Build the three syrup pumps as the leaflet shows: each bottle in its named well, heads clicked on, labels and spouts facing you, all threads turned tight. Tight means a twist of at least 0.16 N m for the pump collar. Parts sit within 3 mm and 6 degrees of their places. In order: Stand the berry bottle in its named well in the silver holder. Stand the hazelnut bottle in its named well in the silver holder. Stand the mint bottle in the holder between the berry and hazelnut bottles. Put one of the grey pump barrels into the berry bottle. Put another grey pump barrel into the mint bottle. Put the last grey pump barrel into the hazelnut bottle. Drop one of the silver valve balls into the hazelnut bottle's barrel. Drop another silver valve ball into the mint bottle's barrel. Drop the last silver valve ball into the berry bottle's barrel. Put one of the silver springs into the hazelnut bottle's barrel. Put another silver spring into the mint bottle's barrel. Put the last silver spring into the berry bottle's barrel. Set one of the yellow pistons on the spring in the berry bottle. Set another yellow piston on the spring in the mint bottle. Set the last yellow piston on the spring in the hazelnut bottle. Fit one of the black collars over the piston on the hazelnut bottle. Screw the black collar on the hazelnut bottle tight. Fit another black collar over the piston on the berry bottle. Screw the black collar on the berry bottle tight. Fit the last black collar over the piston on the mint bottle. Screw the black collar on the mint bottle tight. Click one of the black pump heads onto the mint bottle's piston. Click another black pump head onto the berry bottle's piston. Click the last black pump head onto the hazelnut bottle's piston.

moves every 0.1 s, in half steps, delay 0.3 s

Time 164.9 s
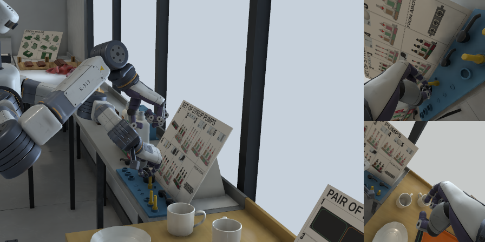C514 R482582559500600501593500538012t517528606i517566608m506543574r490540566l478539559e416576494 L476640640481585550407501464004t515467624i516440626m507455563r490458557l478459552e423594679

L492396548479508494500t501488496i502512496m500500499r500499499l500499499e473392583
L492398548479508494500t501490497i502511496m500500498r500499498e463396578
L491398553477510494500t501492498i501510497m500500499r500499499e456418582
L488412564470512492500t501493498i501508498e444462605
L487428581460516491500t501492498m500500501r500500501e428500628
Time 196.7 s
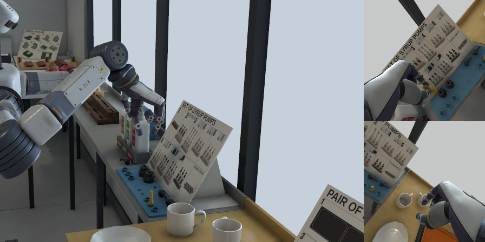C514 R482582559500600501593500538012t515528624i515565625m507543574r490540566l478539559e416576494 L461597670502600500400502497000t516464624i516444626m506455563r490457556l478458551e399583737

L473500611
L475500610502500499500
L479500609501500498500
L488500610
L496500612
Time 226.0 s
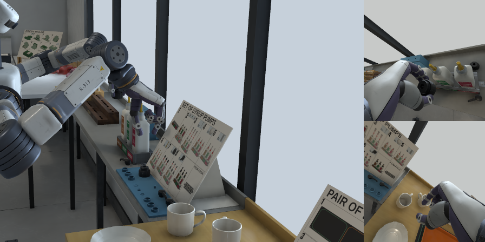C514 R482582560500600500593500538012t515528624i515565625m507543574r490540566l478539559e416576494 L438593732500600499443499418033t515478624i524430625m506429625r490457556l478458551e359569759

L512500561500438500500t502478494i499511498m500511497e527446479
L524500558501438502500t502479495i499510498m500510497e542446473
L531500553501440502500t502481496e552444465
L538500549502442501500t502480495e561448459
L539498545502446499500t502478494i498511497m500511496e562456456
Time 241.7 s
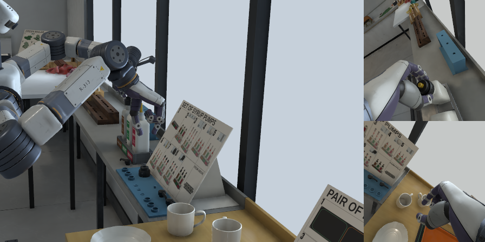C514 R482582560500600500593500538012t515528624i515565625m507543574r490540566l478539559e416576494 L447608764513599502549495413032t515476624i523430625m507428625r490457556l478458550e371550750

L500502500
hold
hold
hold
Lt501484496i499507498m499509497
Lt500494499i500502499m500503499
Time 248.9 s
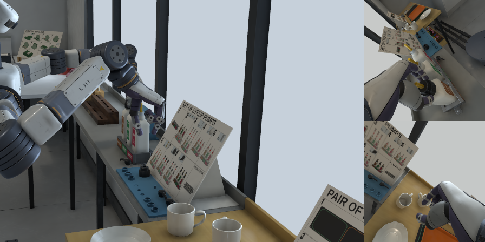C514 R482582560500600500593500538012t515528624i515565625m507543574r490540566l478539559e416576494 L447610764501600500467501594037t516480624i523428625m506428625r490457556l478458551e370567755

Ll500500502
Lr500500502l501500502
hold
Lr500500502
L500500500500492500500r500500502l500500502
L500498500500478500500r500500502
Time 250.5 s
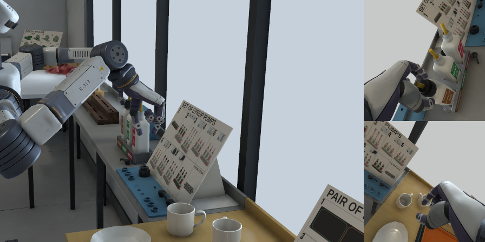C514 R482582560500600501593500538012t515528624i515565625m507543574r490540566l478539559e416576494 L447610764500600500406500535051t515487624i523420625m506420626r490460566l479461560e345565760

L500498500499410498500
L500498500500410500500
L502500499501410502500e545466490
L502500501501410502500
L502500499501410502500
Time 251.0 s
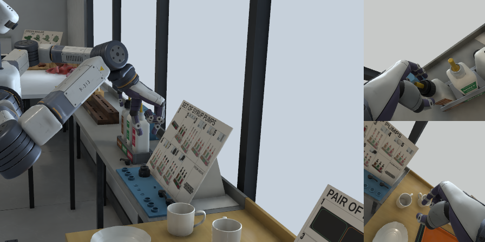C514 R482582560500600500593500538012t515528624i515565625m507543574r490540566l478539559e416576494 L446610764500600499411500455051t515487624i523420625m506420626r490460566l479461560e341560760

L500500500501410502500e575466477
L500502500501410502500
L501500502501410502500
L502502499501408502500e584484468
L502500499499410502500
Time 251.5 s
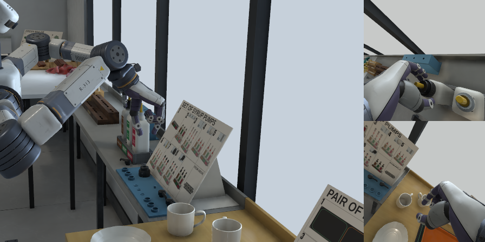C514 R482582560500600500593500538012t515528624i515565625m507543574r490540566l478539559e416576494 L447610764501600500466500406051t515487624i523420625m506420626r490460566l479461560e354553757

L499502498499418502500
L499500498498436501500
L499502498500458500500e537500483
hold
L500500500501494502500
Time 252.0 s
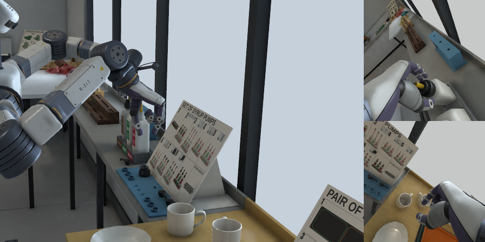C514 R482582559500600500593500538012t515528624i515565625m507543574r490540566l478539559e416576494 L447610764500600500537500407051t515487624i523420625m506420626r490460566l479461560e373550750

hold
hold
Lt500494500i500506500m501506500
Lt500496500i500502500m501502500
Lt501482497i500508499m500508498r500500498l500500498
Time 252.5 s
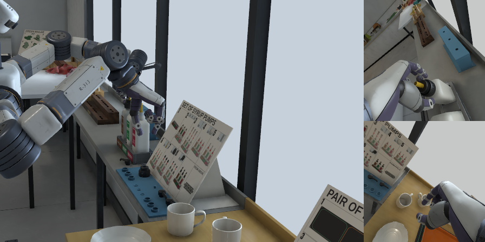C514 R482582560500600500593500538012t515528624i515565625m507543574r490540566l478539559e416576494 L447610764500600500549500413051t515487624i523420625m506420626r490460566l479461560e378550747

Lt500496500i500505500m500506500r500500501l501500500
Lt500498500r500500501l500500501
Lt500490498i500505499m500505498r499500500l501500500
Lt502472491i499511497m499511495r500500497l500500498
Lt503468489i499513497m499513495l501500497
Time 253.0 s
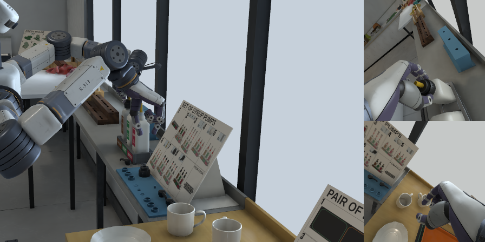C514 R482582560500600500593500538012t515528624i515565625m507543574r490540566l478539559e416576494 L447610764500600500549500413035t516477624i523426625m506426625r490460565l479461559e378550747

Lt503473491i499512497m500512496r500500497
Lt502472491i498514497m500514496r500500497l501499497
L500500500500502500500r500500497
L500502500500516500500t502473492r500500497l500500498
L500504500500534500500t502475492i499513497m500513496r500500497l500500498
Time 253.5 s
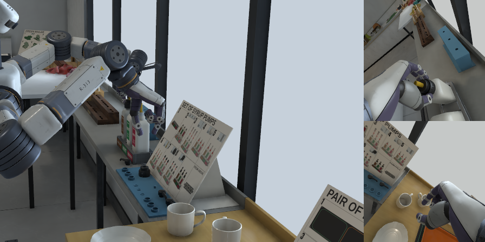C514 R482582560500600500593500538012t515528624i515565625m507543574r490540566l478539559e416576494 L447610764500600500549500413032t516475623i524428625m506427625r490460563l479461557e378550747

L498504501499558498500t502476493i499512497m500512496l500500498
L498504501499576498500r500499498l500499498e435500528
L498504501500586500500t502474492i498513497m500513496r500499498
L501504502500590500500l500499499
L501504502500590500500e419520529
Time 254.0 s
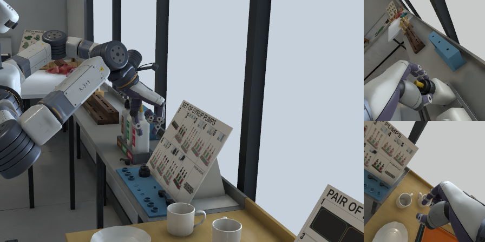C514 R482582559500600501593500538012t515528624i515565625m507543574r490540566l478539559e416576494 L447610764500600500530500405032t516475624i524428625m506428625r490460559l479460553e373550750

L501504502500590500500t501475492i499512497m500512496r499499499l500499499
L498504501500588500500
L500504500498590499500
L501504502498590499500r500498499e440530514
L501504502499590498500
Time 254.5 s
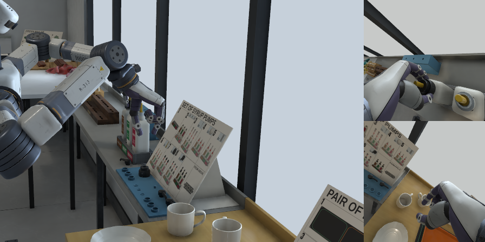C514 R482582559500600501593500538012t515528624i515565625m507543574r490540566l478539559e416576494 L447610764500600500451500413032t516476624i524428625m505428625r490458556l478459551e354553756

L501504502499588498500
L501502502499588498500
L501502502500590500500
L502502501500590500500
L502502501499590498500
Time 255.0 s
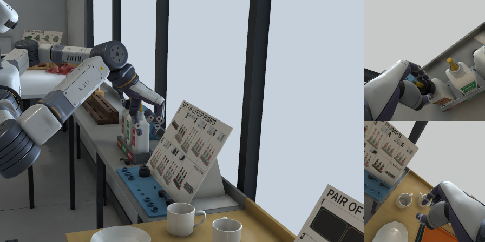C514 R482582559500600501593500538012t515528624i515565625m507543574r490540566l478539559e416576494 L447610764500600500407500463032t516476624i524428625m505428625r490457556l478458551e341560760

L502502501499590498500e546510499
L500502500499590498500
L502502499500592500500
L502502499500590500500
L502502499500588500500e594502480
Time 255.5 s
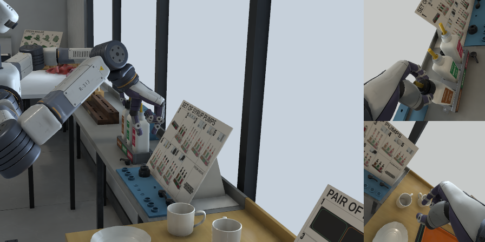C514 R482582560500600500593500538012t515528624i515565625m507543574r490540566l478539559e416576494 L447610764500600500407500537032t516476624i524428625m505428625r490457556l478458551e346565760

L501502498498574501500
L501500498501554502500t500481495i498509498m501509498
L499502498501530502500t500493499i499503500m500503500
L500502500t500501500i500499500m500499500
Lt500503500i501497500m499497500
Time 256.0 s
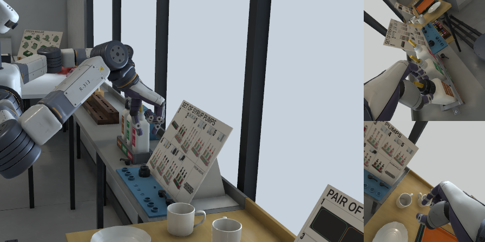C514 R482582560500600500593500538012t515528624i515565625m507543574r490540566l478539559e416576494 L447610764501600499459501591032t516476624i524428625m506428625r490457556l478458551e365566757

Lt500504500i500495500m500495500
Lt499509500i500492500m500492500r500502504l500502504
Li500496500m501496500l500501503
Lt499505500r500502507l501502506
Lt500501500r500501504
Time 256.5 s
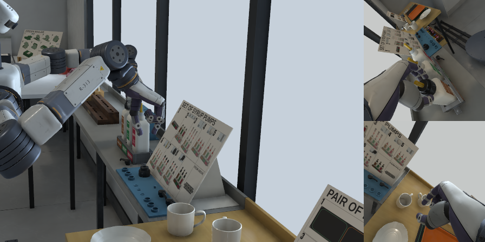C514 R482582560500600500593500538012t515528624i515565625m507543574r490540566l478539559e416576494 L447611764500600500467500594039t516479624i524425625m505424625r490457556l478458551e370566755

Lr500500504l500500503
Lr500500502l500500502
Lr500500502
L500500500500498500500r500500502
L500498500500486500500l501500501
L498498501500468500500r500501501
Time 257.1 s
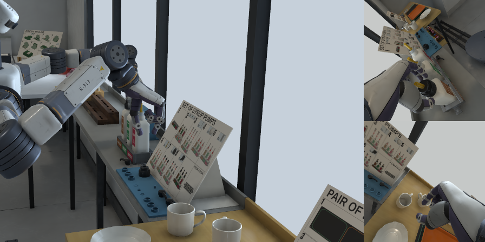C514 R482582560500600500593500538012t515528624i515565625m507543574r490540566l478539559e416576494 L447611764500600500467500594051t515486624i524420625m506420625r490459564l478461558e370566755

L498498501500444500500e435492520
L498500501500424500500
L498500501500412500500
L499500498499410498500
L500500500499412498500e427488508
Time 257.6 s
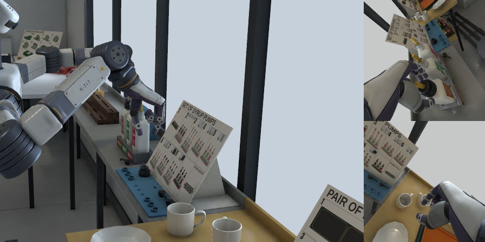C514 R482582560500600500593500538012t515528624i515565625m507543574r490540566l478539559e416576494 L447610764500600500443500582050t515486624i524421625m506420625r490460566l479461559e363566757

L500500500499412498500
L499498498500410500500
L499500498500410500500
L501500498500410500500
L502500499500410500500e505474494
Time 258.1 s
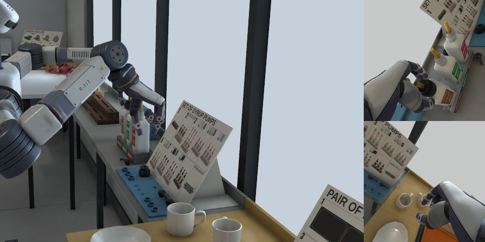C514 R482582560500600501593500538012t515528624i515565625m507543574r490540566l478539559e416576494 L447610764500600500404500528050t515486624i524421625m506420625r490460566l479461559e344564760

L502498499500412500500
L502498501500410500500
L500500500500410500500e548482492
L500502500500410500500
L500502500501410502500
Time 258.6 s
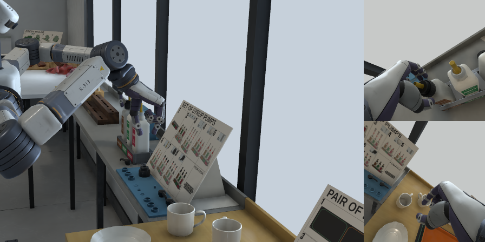C514 R482582560500600500593500538012t515528624i515565625m507543574r490540566l478539559e416576494 L447610764500600499414500449050t515486624i524421625m506420625r490460566l479461559e342559759

L502500501501410502500
L502500499501408502500e584472473
L500502500501410502500
L500500500499410502500
L500500500499414502500e578494468
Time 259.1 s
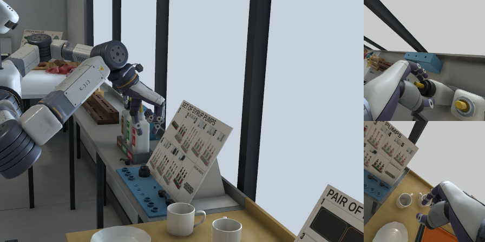C514 R482582560500600500593500538012t515528624i515565625m507543574r490540566l478539559e416576494 L447610764501600500474500404050t515486624i524421625m506420625r490460566l479461559e356554756

L499502498499428502500e565490468
L499502498501446502500
L499500498500470500500
L500500500500488500500
hold
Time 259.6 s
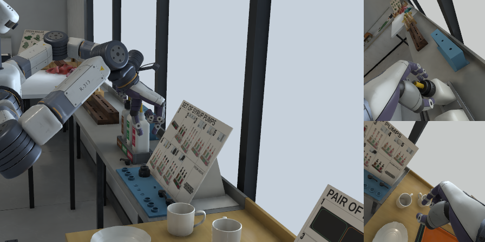C514 R482582560500600500593500538012t515528624i515565625m507543574r490540566l478539559e416576494 L447610764500600500541500409050t515486624i524421625m506420625r490460566l479461559e374550749

hold
hold
Lt500489500i500511500m500512500
Lt500490499i499505500m500505499r500500499l500500499
Lt500497500i500503500m500503500r500499500l499500500
Lt500498500i500503500m500503500
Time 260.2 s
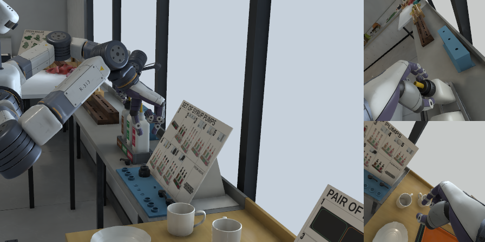C514 R482582560500600500593500538012t515528624i515565625m507543574r490540566l478539559e416576494 L447610764500600500549500413050t515486624i524421625m506420625r490460566l479461559e377550747

Lt501481496i499512498m500512497r500500498l500500499
Lt503466488i498519495m499518493r500500497l501499497
Lt504460484i498520494m499520492r500500497
Lt504464486i498519494m499518493r500500497l501499497
Lt504465487i497520494m500519493r500500497
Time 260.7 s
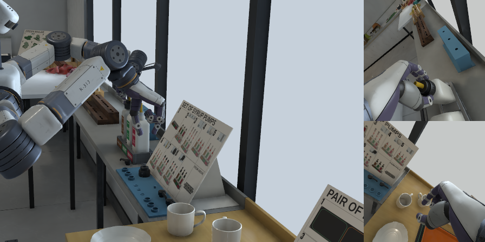C514 R482582560500600500593500538012t515528624i515565625m507543574r490540566l478539559e416576494 L447610764500600500549500413034t515478624i524429625m506429625r490459565l478461559e377550747

Lt503469489i497518495m500517494r500500497l500500498
L500500500500508500500t502473491i498515496m500514495r500500497l500500498
L500504500500524500500t502477493i498513497m500512496l500500498
L500504500500546500500t501480495i498511498m500510497r500499497l500499498
L500504500500568500500t501483496i498510498m500509498l500499498e444494523
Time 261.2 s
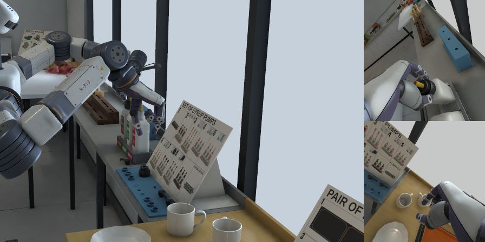C514 R482582560500600500593500538012t515528624i515565625m507543574r490540566l478539559e416576494 L447610764500600500549500413032t515477624i524429625m506430625r490460560l479460555e377550747

L500504500500582500500t500484496
L500504500500588500500i499510498r499499499l500499499
L500504500498590501500t500482496
L500504500498590501500t500479494i499512497m500511496r500498499e416520527
L500504500500590500500t501478494
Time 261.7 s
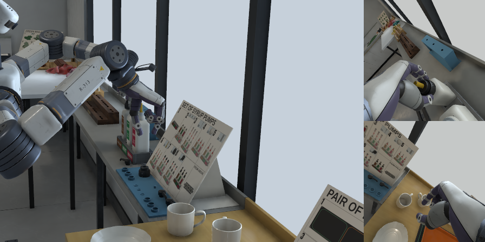C514 R482582559500600501593500538012t515528624i515565625m507543574r490540566l478539559e416576494 L447610764500600500517500401033t516478624i524429625m506429625r490459557l478459552e368550752

L500504500499590498500
L500504500499590498500t501477494i498512497
L498504501499590498500t501476493e445530512
L500502500499588498500
L501502502500588500500
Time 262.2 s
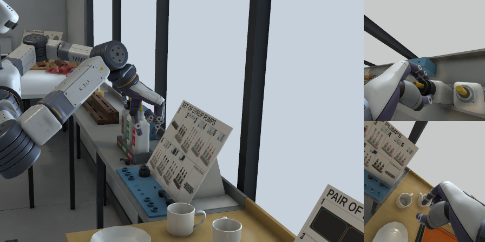C514 R482582560500600501593500538012t515528624i515565625m507543574r490540566l478539559e416576494 L447611764499600500444500417033t515478624i524430625m506430625r490457556l478458551e349555758

L501502502500590500500
L501502502500590500500
L501502502498588499500
L501502502499590498500t500477494
L501502502499592498500e551510497
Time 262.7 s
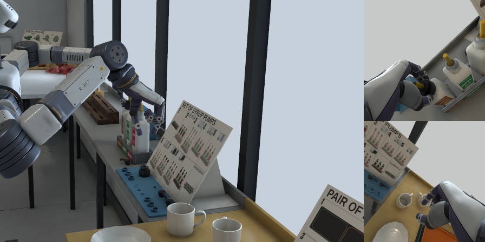C514 R482582559500600501593500538012t515528624i515565625m507543574r490540566l478539559e416576494 L447611764499600500401499485033t515478624i524430625m505430625r490457556l478458551e341562760

L502502499500590500500
L502502499500590500500t500479494i498511497m501510497
L502502499500590500500
L502500499500582500500e589500477
L502500499501566502500
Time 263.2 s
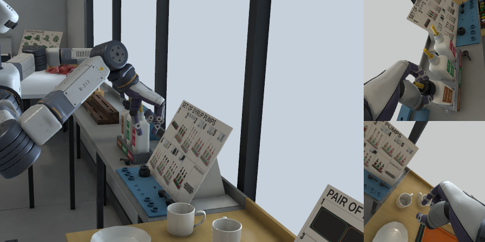C514 R482582560500600500593500538012t515528624i515565625m507543574r490540566l478539559e416576494 L447611764500600500418500557033t515478624i524430625m505430625r490457556l478458551e350565760

L500500500501544502500t500489498i499506499m500505499
Lt501500500i501500500m499500500
Lt500502500i500498500m500498500
Lt500503500i500496500m500496500
Lt500507500i499492500m500491500r500501502l500501501
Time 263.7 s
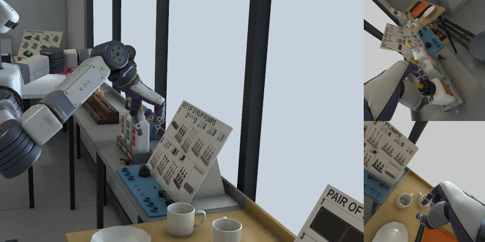C514 R482582560500600500593500538012t515528624i515565625m507543574r490540566l478539559e416576494 L447611764500600499465501594033t515478624i523429625m507430625r490457556l478458551e369566756

Lt500507500i500493500r500503503l501502505
Lt500504500r500501505l500501503
Lm500499500r500501503l501501505
Ll500501504
Lr500501505
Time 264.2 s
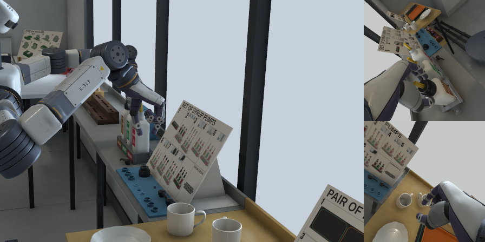C514 R482582560500600500593500538012t515528624i515565625m507543574r490540566l478539559e416576494 L447611764500600499467501594049t515485624i523422625m506421626r490458558l478459553e370567755

Ll500501502
hold
L499500498500492500500l501500501
L500500500500478500500
L500498500500456500500r500500501
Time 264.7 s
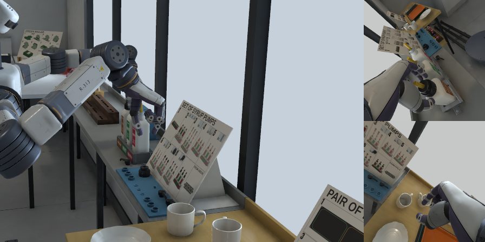C514 R482582560500600500593500538012t515528624i515565625m507543574r490540566l478539559e416576494 L447611764500600499467500594051t515487624i524420625m506420626r491460564l478461558e370566755

L498498501500432500500e423492521
L498500501500416500500
L498500501499412498500
L499500498499412498500
L499500498500410500500e433488506
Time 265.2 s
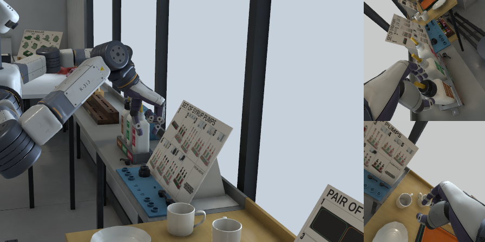C514 R482582560500600500593500538012t515528624i515565625m507543574r490540566l478539559e416576494 L447611764499600500443500582051t515487624i524420625m506420626r491460566l479461559e361566758

L500500500500410500500
L502498499502412499500
L499500498499412498500e478478496
L501500498499410498500
L500500500500410500500
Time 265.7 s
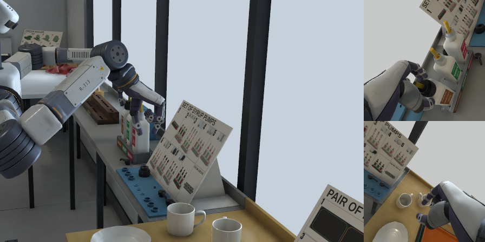C514 R482582560500600500593500538012t515528624i515565625m507543574r490540566l478539559e416576494 L447611764499600500402499521051t515487624i524420625m506420626r491460566l479461559e343564760

L502498499500410500500
L502500501500410500500e544480493
L502500501501410502500
L501500502501410502500
L500500500501408502500
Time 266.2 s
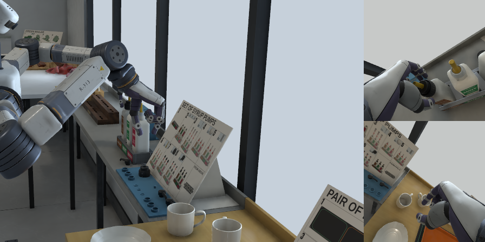C514 R482582560500600500593500538012t515528624i515565625m507543574r490540566l478539559e416576494 L447611764500600499414500448051t515487624i524420625m506420626r491460566l479461559e342558759

L500502500501408502500
L502502499499410502500
L500502500499410502500e582482469
L500500500499410502500
L499500498501420502500e571488466
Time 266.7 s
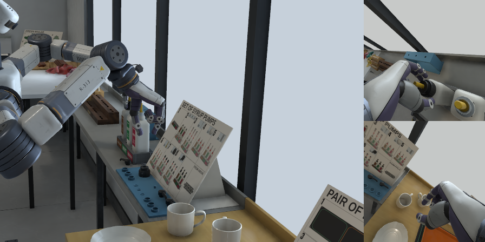C514 R482582560500600500593500538012t515528624i515565625m507543574r490540566l478539559e416576494 L447611764501600500474500403051t515487624i524420625m506420626r491460566l479461559e358553756

L501500498501436502500
L499502498501458502500
L500502500498480501500
hold
hold
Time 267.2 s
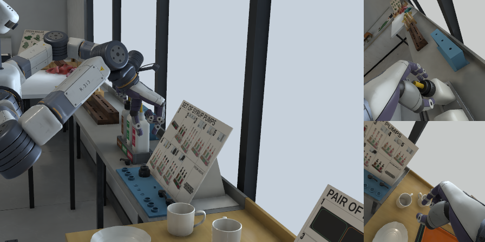C514 R482582560500600500593500538012t515528624i515565625m507543574r490540566l478539559e416576494 L447611764501600500537500407051t515487624i524420625m506420626r491460566l479461559e375550748

hold
Lt500494500i500506500m500506500
Lt500496500i500502500m500502499
Lt501482498i499508499m500509498r500500498l500500498
Lt500496500i500505500m500505500r499500500l500500501
